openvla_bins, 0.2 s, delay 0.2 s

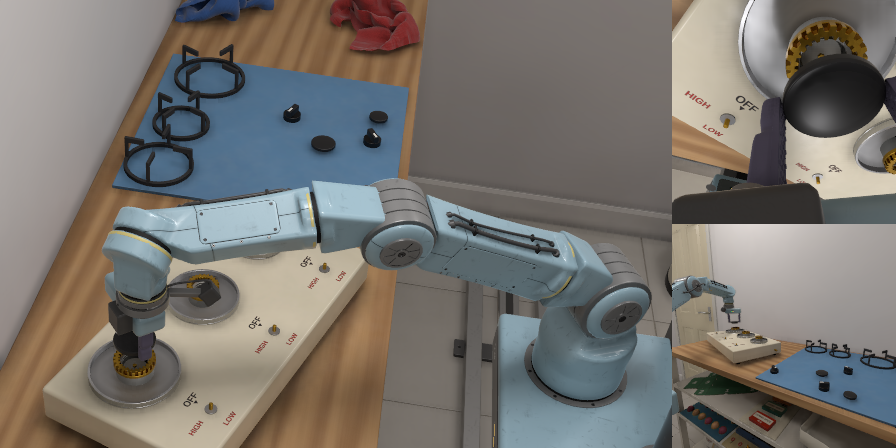R -265 171 1475, -11 76 64, -55 -58 60, 58. Base. Camera 1252, 9 -76 -64

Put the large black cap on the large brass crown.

127 130 129 128 128 128 192 128 128 128
